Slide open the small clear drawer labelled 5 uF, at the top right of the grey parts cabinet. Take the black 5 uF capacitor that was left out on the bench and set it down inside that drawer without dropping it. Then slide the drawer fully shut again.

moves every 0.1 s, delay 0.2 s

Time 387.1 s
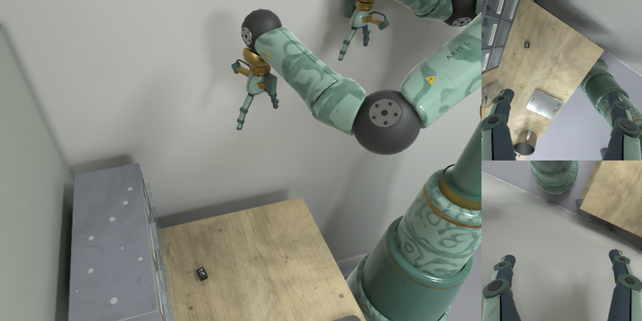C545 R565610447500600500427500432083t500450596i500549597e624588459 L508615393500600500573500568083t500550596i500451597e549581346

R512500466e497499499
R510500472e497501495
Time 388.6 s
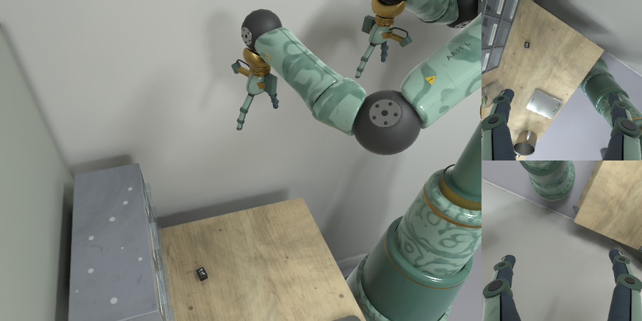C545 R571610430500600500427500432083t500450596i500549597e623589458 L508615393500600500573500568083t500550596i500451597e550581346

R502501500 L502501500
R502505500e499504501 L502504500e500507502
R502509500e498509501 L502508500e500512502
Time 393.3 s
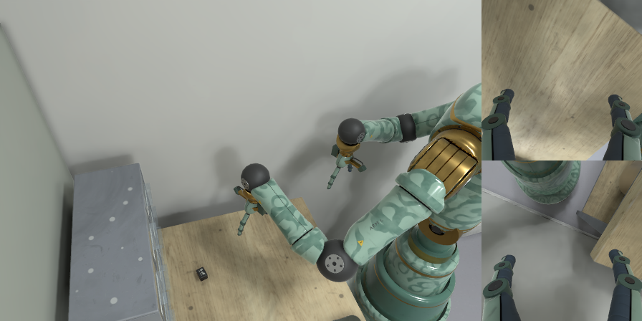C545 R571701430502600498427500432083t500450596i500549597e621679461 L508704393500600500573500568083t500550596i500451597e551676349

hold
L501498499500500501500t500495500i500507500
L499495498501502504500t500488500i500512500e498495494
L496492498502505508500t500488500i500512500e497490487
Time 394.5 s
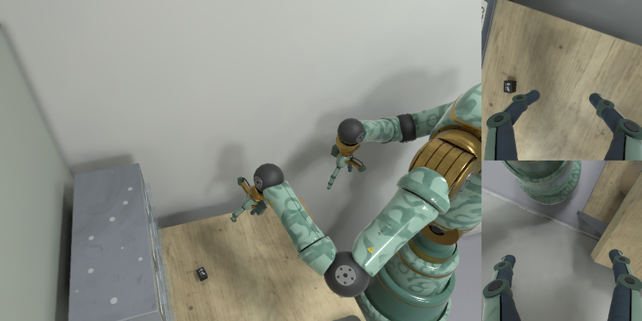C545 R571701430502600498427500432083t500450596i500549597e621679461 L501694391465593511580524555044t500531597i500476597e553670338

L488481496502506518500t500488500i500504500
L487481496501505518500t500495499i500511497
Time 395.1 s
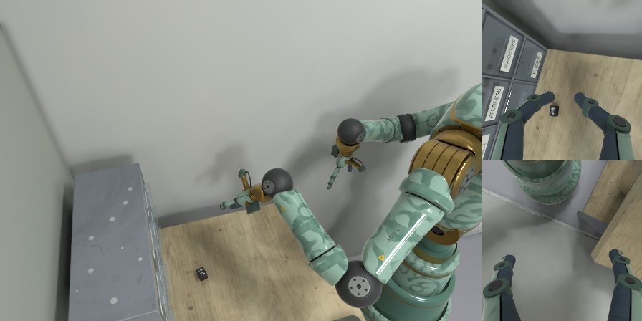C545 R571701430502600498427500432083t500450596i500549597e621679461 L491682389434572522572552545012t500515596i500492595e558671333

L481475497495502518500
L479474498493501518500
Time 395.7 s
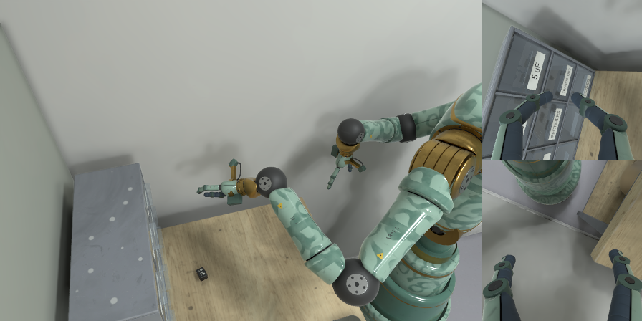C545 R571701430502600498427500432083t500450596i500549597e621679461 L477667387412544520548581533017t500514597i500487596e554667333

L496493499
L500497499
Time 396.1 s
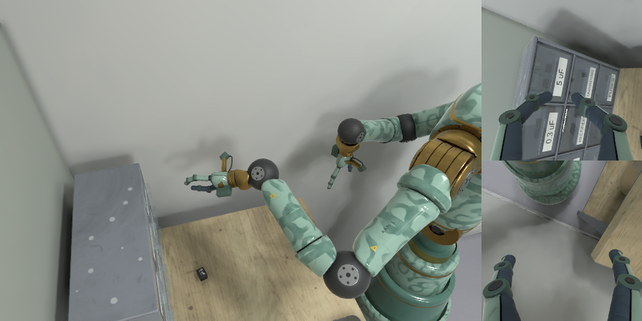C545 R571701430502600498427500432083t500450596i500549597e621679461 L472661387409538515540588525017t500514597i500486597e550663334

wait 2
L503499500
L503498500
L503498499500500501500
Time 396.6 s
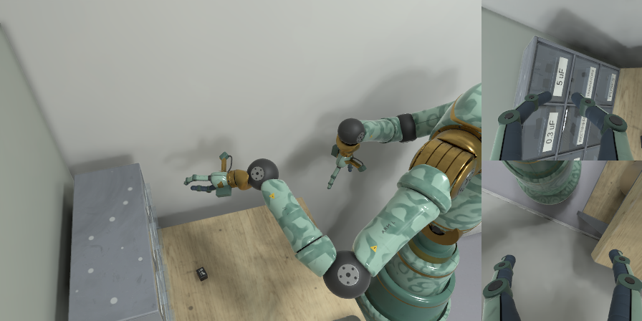C545 R571701430502600498427500432083t500450596i500549597e621679461 L472661387409538515540588525018t500514597i500486597e550663334

hold
hold
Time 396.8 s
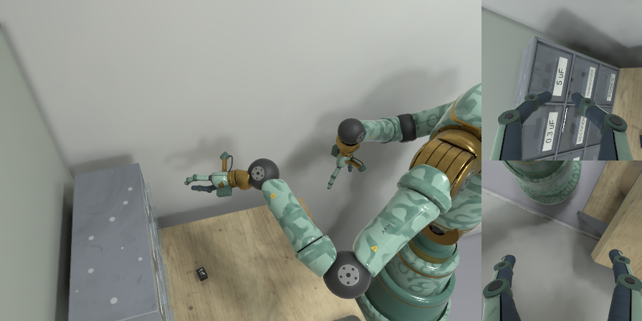C545 R571701430502600498427500432083t500450596i500549597e621679461 L472661387409538515540588525018t500514597i500486597e550663334

L501499500t500498500i500501500
L497500500t500496499i500504499
L493502500t500490496i500513495e495495502
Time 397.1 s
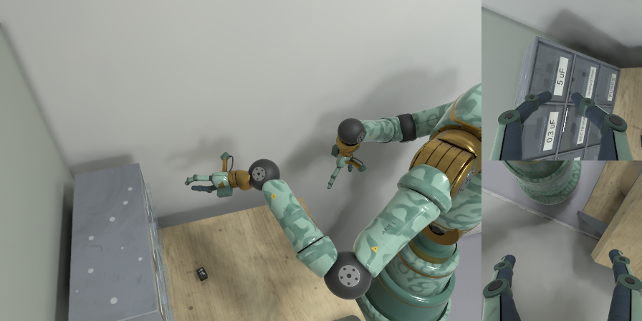C545 R571701430502600498427500432083t500450596i500549597e621679461 L472661387408537515540588525018t500514597i500486597e551663334

L485505499t500496499i500504499
L479507498t500502501i500498501
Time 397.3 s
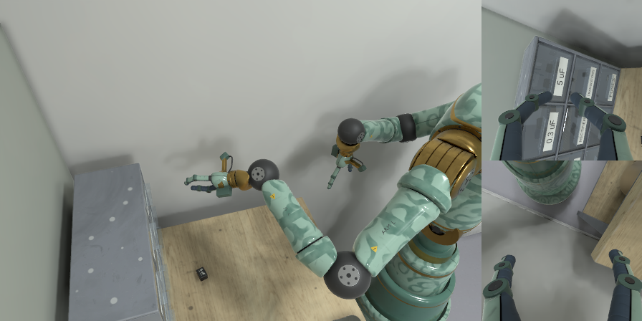C545 R571701430502600498427500432083t500450596i500549597e621679461 L471661387408537515540588525015t500513596i500487596e550663334

L475508498
L474509498i500496502
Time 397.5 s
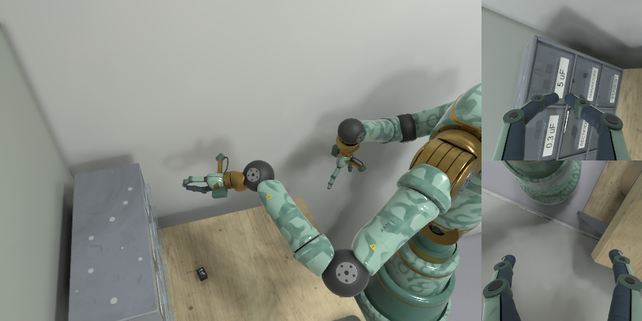C545 R571701430502600498427500432083t500450596i500549597e621679461 L468662387408537515540588525003t500507594i500494594e549662335

L474508499
L476506499
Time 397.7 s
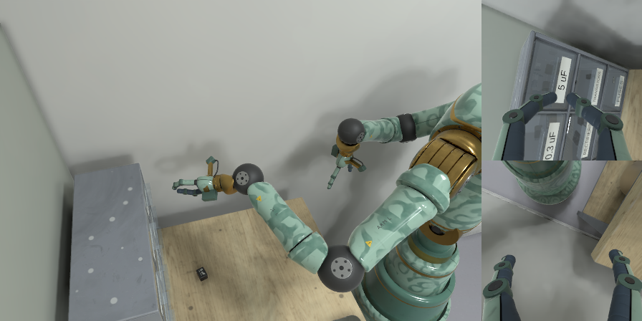C545 R571701430502600498427500432083t500450596i500549597e621679461 L462664386408537515540588525010t500511596i500490596e547661337

L481503499
L487500499t500495500i500505500
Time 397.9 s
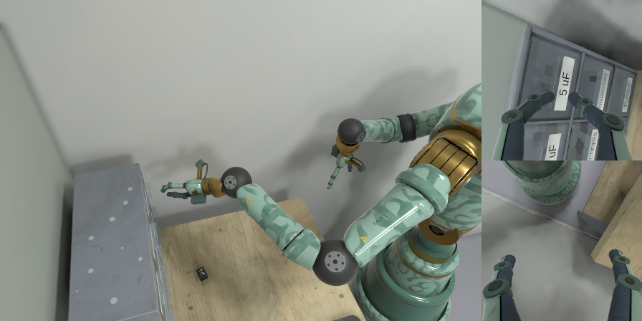C545 R571701430502600498427500432083t500450596i500549597e621679461 L456666386408537515540588525013t500512596i500488597e545661341

L492499499
L494499499t500495500i500505500
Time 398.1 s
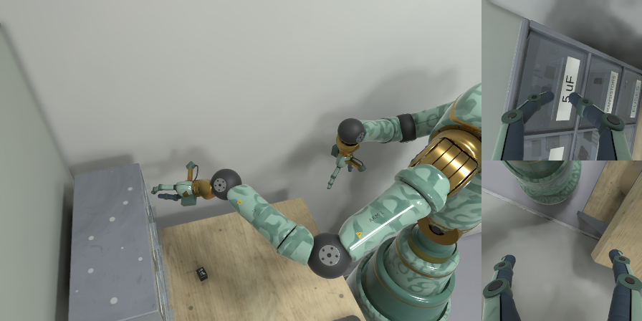C545 R571701430502600498427500432083t500450596i500549597e621679461 L451667386408537515540588525013t500512596i500488597e543661344

Lt500495500i500505500
Lt500495500i500505500
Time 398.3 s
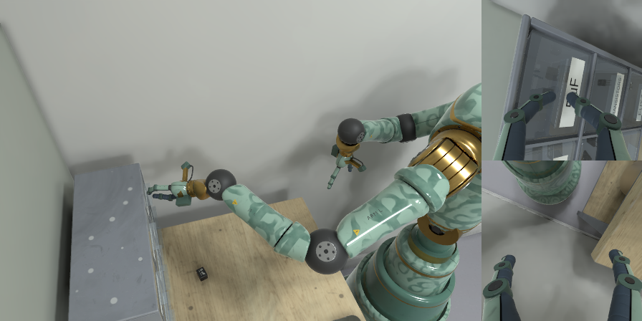C545 R571701430502600498427500432083t500450596i500549597e621679461 L449667385408537515540588525007t500509597i500491597e542661345

Lt500500499
Lt500489494i500516491
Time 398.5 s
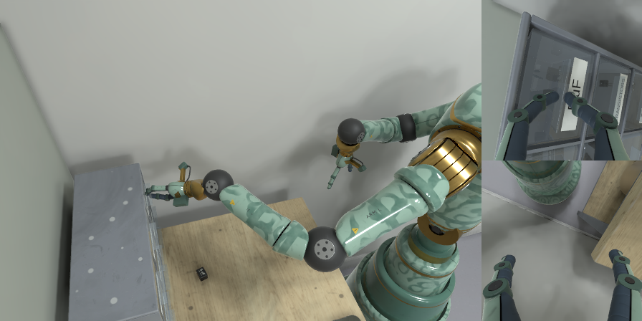C545 R571701430502600498427500432083t500450596i500549597e621679461 L448668385408537515540588525003t500507597i500493597e541661346

Lt500479485i500528477
Lt500473478i500534465
Lt500474479
Lt500474479
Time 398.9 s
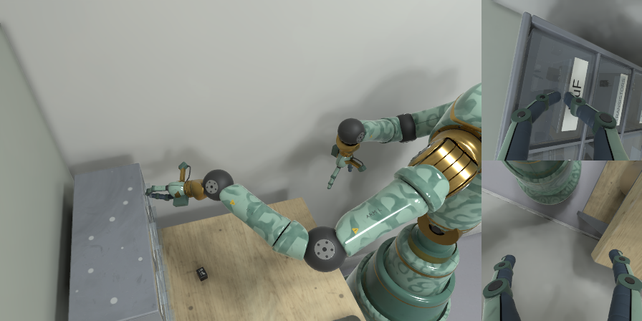C545 R571701430502600498427500432083t500450596i500549597e621679461 L448667385408537515540588525000t500505596i500495597e541661346

L503499500
L506499501
L512499502
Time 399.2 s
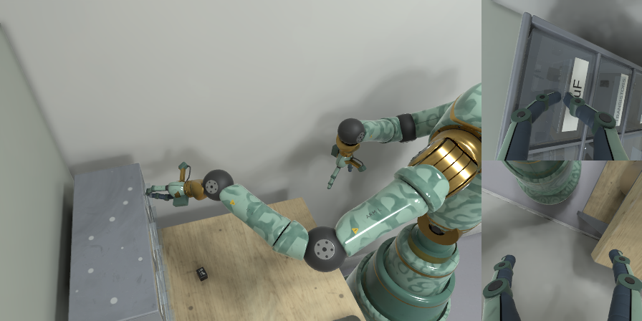C545 R571701430502600498427500432083t500450596i500549597e621679461 L448667385408537515539589525000t500505596i500495597e541661346

L521499505
L528499507
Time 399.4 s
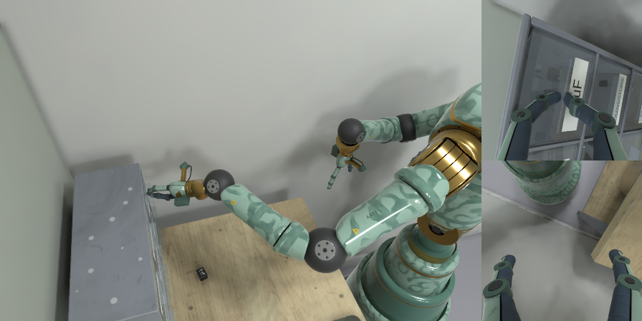C545 R571701430502600498427500432083t500450596i500549597e621679461 L449667386408537515539589525000t500505596i500495597e542661346

L533499509e510504487
L536499509
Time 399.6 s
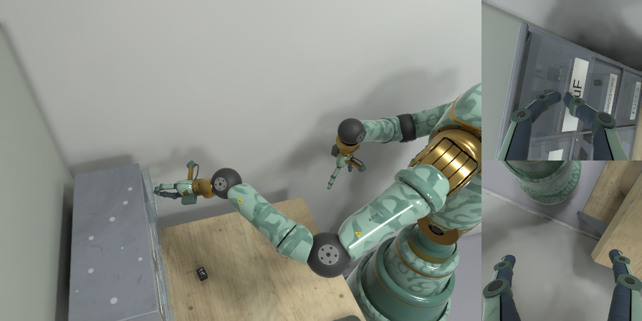C545 R571701430502600498427500432083t500450596i500549597e621679461 L454667387408537515539589525000t500505596i500495597e543662344

L535499509
L531499508
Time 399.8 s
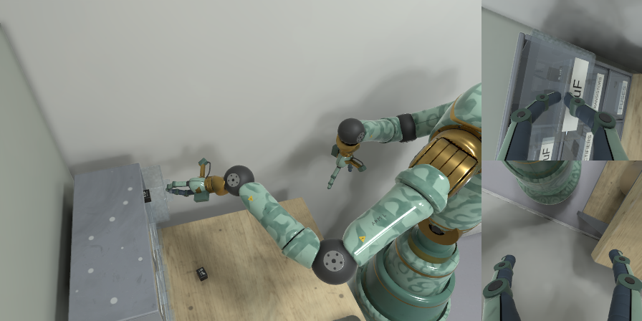C545 R571701430502600498427500432083t500450596i500549597e621679461 L461667389408537515539589525000t500505596i500495597e545663341

L524499506
L518499504t500479486i500529477
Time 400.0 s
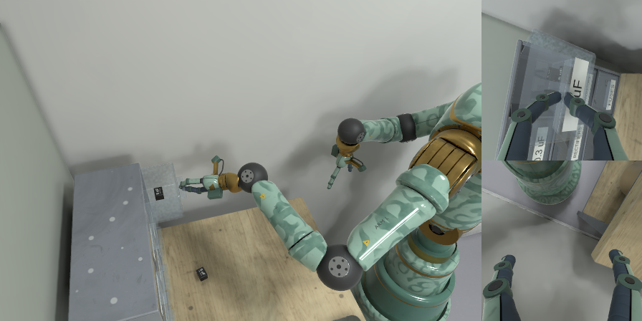C545 R571701430502600498427500432083t500450596i500549597e621679461 L468667391408537515539589525000t500505596i500495597e548664338

L513499503t500492496i500512494
L509499502t500501500i500499500
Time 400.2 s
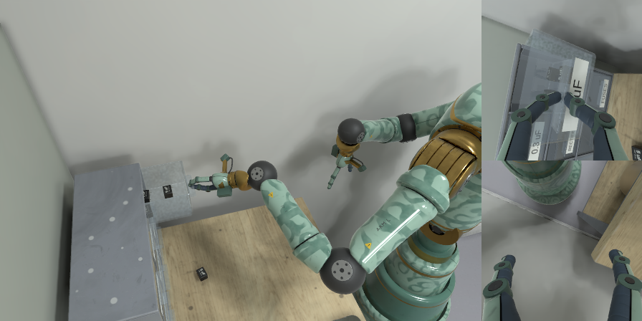C545 R571701430502600498427500432083t500450596i500549597e621679461 L472667393408537515539589525000t500505596i500495597e550666338

L506499501t500503500i500497500
Lt500505500i500495500
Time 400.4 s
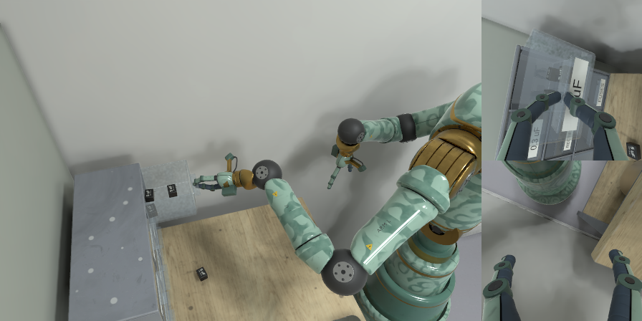C545 R571701430502600498427500432083t500450596i500549597e621679461 L475667393408537515539589525000t500505596i500495597e550666337

Lt500509500i500491500
Lt500507500i500493500
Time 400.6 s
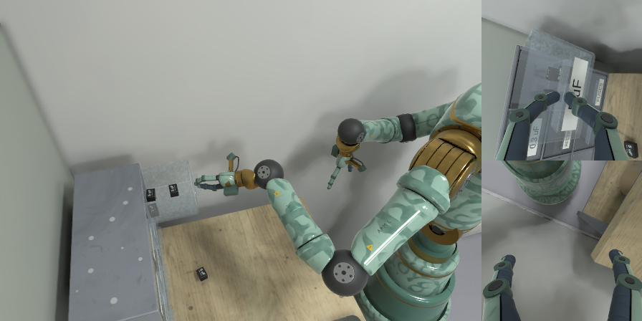C545 R571701430502600498427500432083t500450596i500549597e621679461 L475667393408537515540588525004t500508596i500493597e551667337

Lt500504500
hold
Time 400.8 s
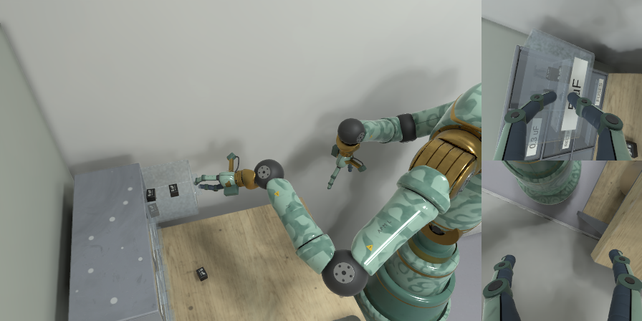C545 R571701430502600498427500432083t500450596i500549597e621679461 L475667393408537515540588525013t500513596i500489597e551667337

Lt500505500i500492500
L506499500500499499500t500508500i500487500
L512500501500499498500t500508500i500486500
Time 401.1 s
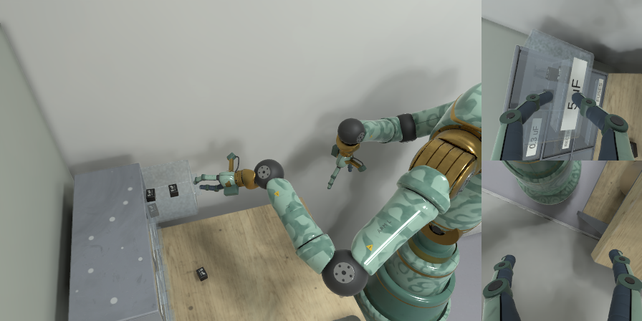C545 R571701430502600498427500432083t500450596i500549597e621679461 L475668393408537515540588525017t500515596i500487597e551667337

L519505500499498494500i500493500
L523510497498495490500i500499500e502500498
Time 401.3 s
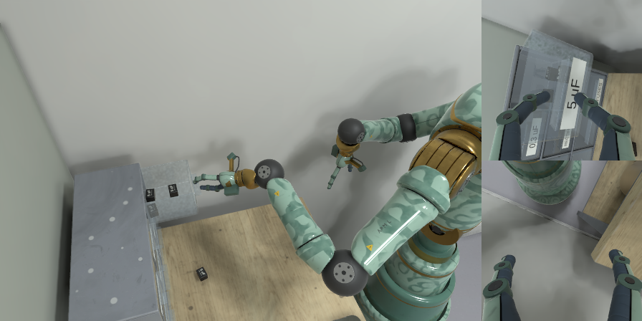C545 R571701430502600498427500432083t500450596i500549597e621679461 L476668393409538514540588525026t500519597i500482597e551667337

L522512494499494487500i500502500e501499499
L520515492500493485500
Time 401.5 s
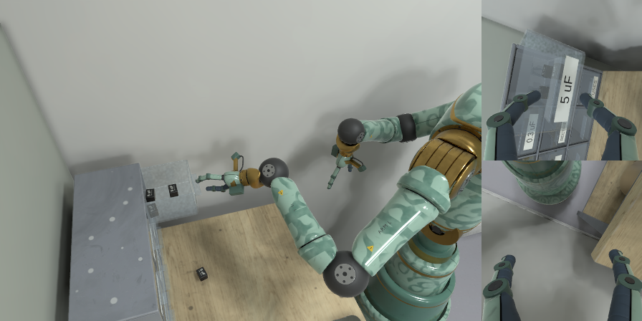C545 R571701430502600498427500432083t500450596i500549597e621679461 L480669394410541513543587525037t500523596i500475597e552667337

L518517491500493484500
L516517489501493483500i500501500
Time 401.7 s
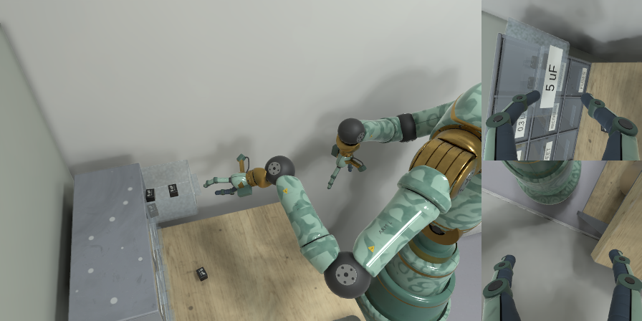C545 R571701430502600498427500432083t500450596i500549597e621679461 L484672392414550509550582527037t500523596i500475597e552667336

L513517488503493483500
L511518487504493484500
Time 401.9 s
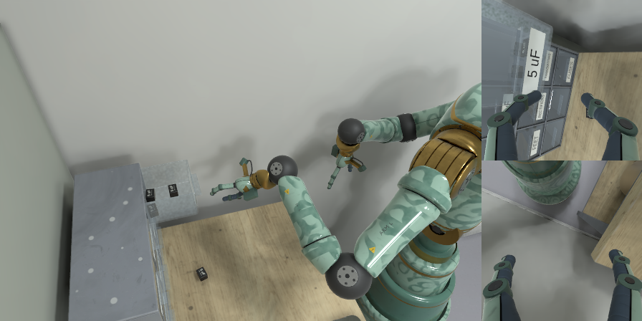C545 R571701430502600498427500432083t500450596i500549597e622679461 L488676390420560504558576529037t500524596i500476597e553668336

L507519485506494484500
L503519483507495485500
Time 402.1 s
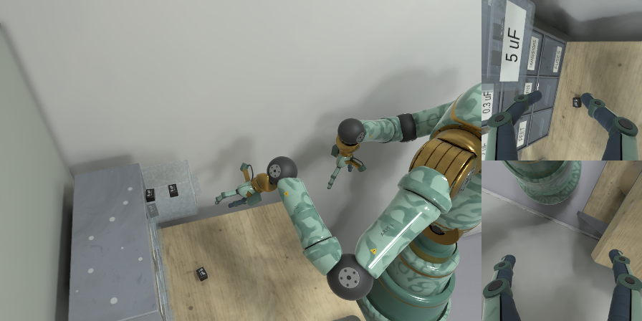C545 R571701430502600498427500432083t500450596i500549597e622679461 L491680388428570502566567534036t500524596i500477597e554669336

L497519482508495485500
L492519481510496485500
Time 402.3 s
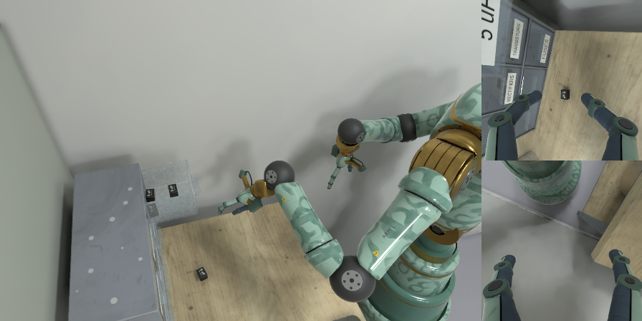C545 R571701430502600498427500432083t500450596i500549597e621679461 L492684385437578502572557540036t500524596i500477597e555671336

L487518480511498486500
L483518478511499487500
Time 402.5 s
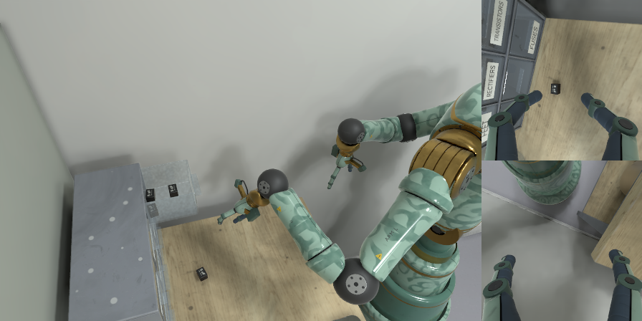C545 R571701430502600498427500432083t500450596i500549597e621679461 L492689381446584504576546546036t500524596i500477597e557672335

L481518478512500488500
L481518478513501488500
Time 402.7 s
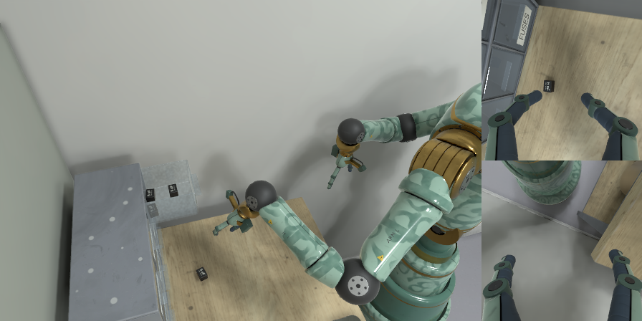C545 R571701430502600498427500432083t500450596i500549597e621679461 L489693377455589510579534551036t500524596i500477597e557672336

L481516479513502488500
L482515481512502489500
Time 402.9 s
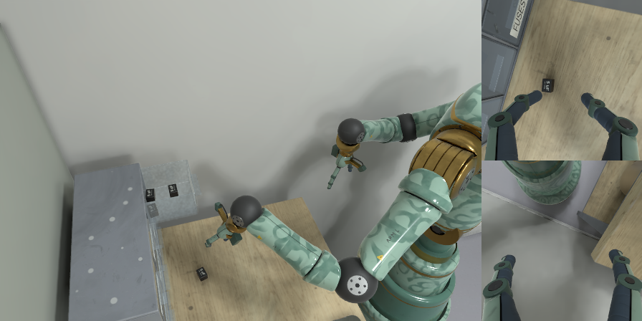C545 R571701430502600498427500432083t500450596i500549597e622679461 L485698372464591519582521553036t500524596i500477597e556672337

L487512485510502492500
L492508490507502495500
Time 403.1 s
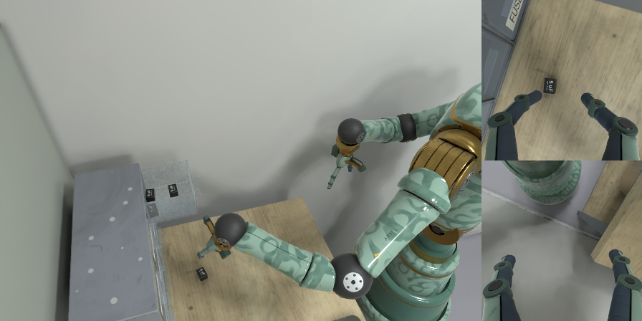C545 R571701430502600498427500432083t500450596i500549597e622679461 L481701368473592528584508554036t500524596i500477597e553671338

L497503494
hold
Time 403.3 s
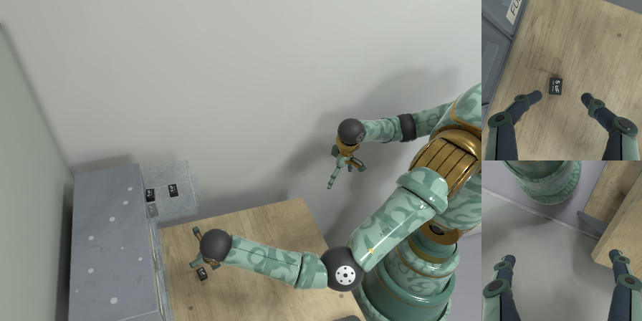C545 R571701430502600498427500432083t500450596i500549597e622679461 L477704364479591536585499553036t500524596i500477597e550668341

hold
hold
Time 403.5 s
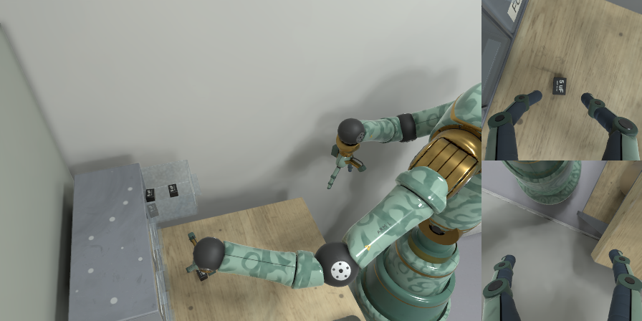C545 R571701430502600498427500432083t500450596i500549597e622679461 L476705363481590539586495552036t500524596i500477597e548667342

L502504501
L501511502
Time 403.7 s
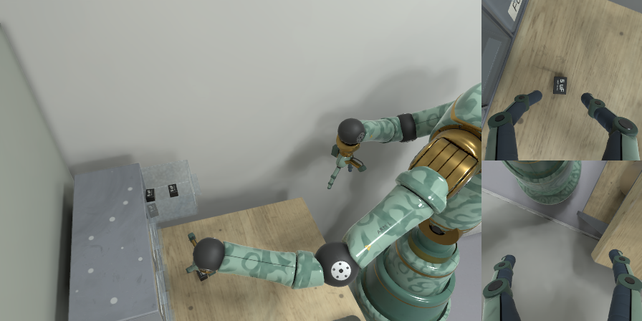C545 R571701430502600498427500432083t500450596i500549597e622679461 L476705363481590539586496552036t500524596i500477597e548667342

L500519503
L500525504
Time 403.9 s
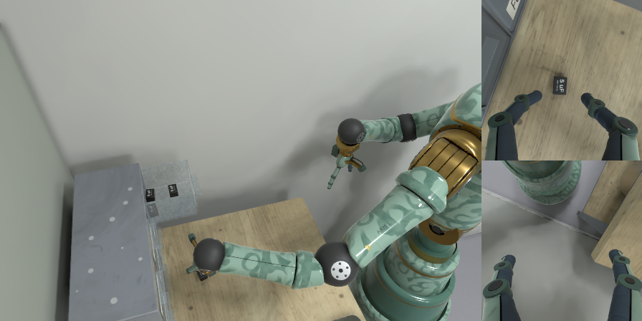C545 R571701430502600498427500432083t500450596i500549597e622679461 L476707363481590539585496552036t500524596i500477597e548668342

L500525504
L500520503t500495500i500505500
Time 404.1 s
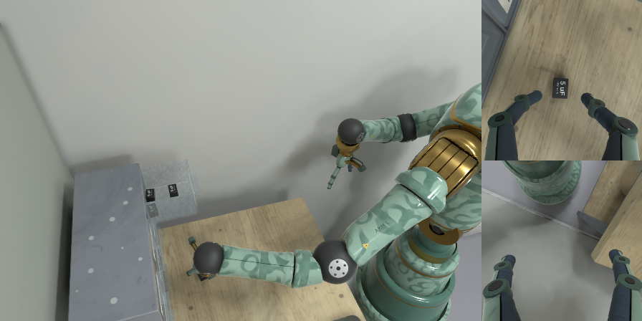C545 R571701430502600498427500432083t500450596i500549597e622679461 L476712364481590539585496552036t500524596i500477597e547668344

L501514502
L502510502t500495500i500505500
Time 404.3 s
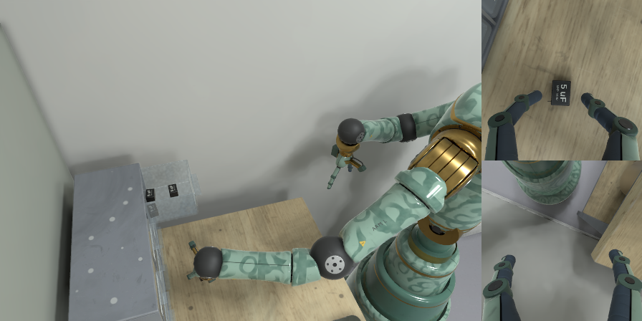C545 R571701430502600498427500432083t500450596i500549597e622679461 L475717365481590539585496552036t500523596i500477597e547669347

Lt500495500i500505500
Lt500495500i500505500
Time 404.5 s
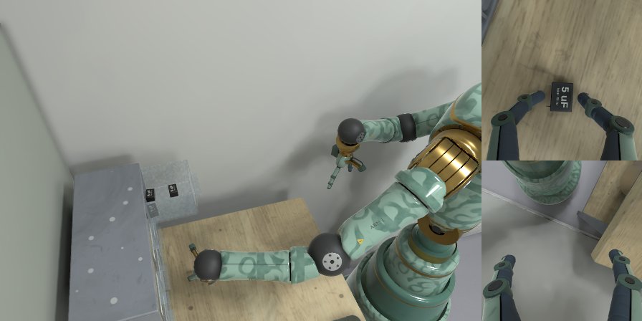C545 R571701430502600498427500432083t500450596i500549597e622679461 L475721365481590539586496552029t500520597i500480597e546670349

Lt500495500i500505500
Lt500495500i500505500
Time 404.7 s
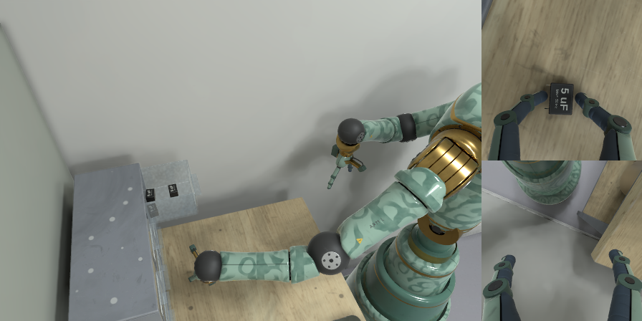C545 R571701430502600498427500432083t500450596i500549597e622679461 L475721365481590539585496552024t500517597i500483597e546670350

Lt500495500i500505500
Lt500495498i500507497
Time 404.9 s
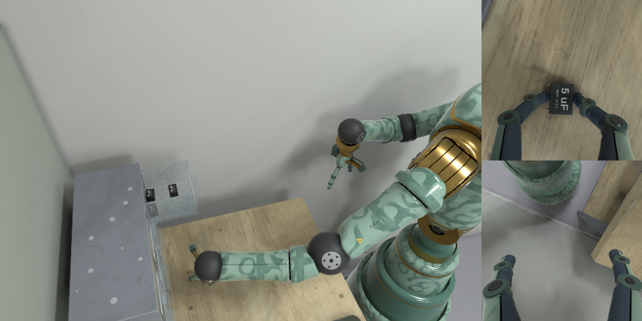C545 R571701430502600498427500432083t500450596i500549597e622679461 L475721365481590539585496552018t500514597i500485597e546670350

L502499500t500490495i500516493
Lt500484492i500524487
L502498500t500484492i500524488
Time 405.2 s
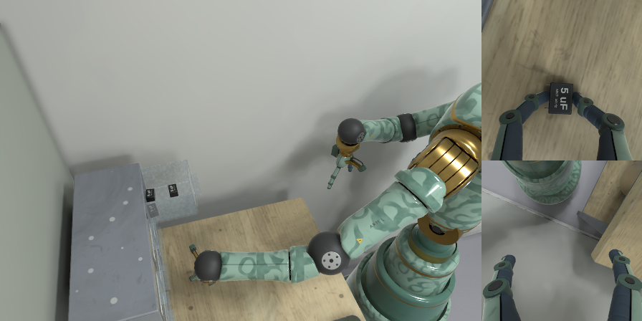C545 R571701430502600498427500432083t500450596i500549597e622679461 L475721365481590539585496552017t500513597i500486597e546670350

L501492500500499500500t500484492i500524488
L501485500501497500500
